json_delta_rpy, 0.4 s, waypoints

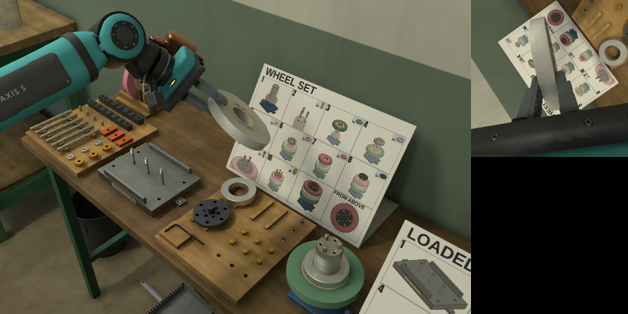R 461 -240 1162, 44 -62 -65, -37 54 -76, 20. Base. Camera -211 -608 1644, 70 34 -62, 44 -90 0

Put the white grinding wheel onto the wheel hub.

{"arm": {"position": {"x": -73.5, "y": -150.2, "z": -53.3}, "rotation": {"roll": -16.8, "pitch": -10.9, "yaw": -14.2}, "grip": 0.00}, "base": {"forward": 0.1, "left": 0.2, "turn_left": 0.0}}
